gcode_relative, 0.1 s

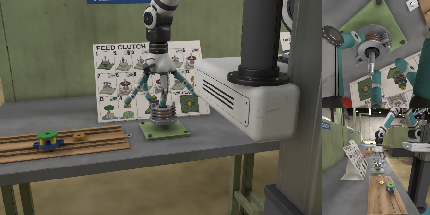R 493 222 115, 0 0 -100, 100 3 0, 69, tips 0 -42 147, 110 -36 132, 25 35 147, -25 35 147, -112 -37 129. Base. Camera -495 430 406, 93 -20 -30, -22 -98 -1

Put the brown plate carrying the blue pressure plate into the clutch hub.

G91 G1 X-4.0 Y25.2 Z2.0 A0.0 B0.0 C0.0 S69.1
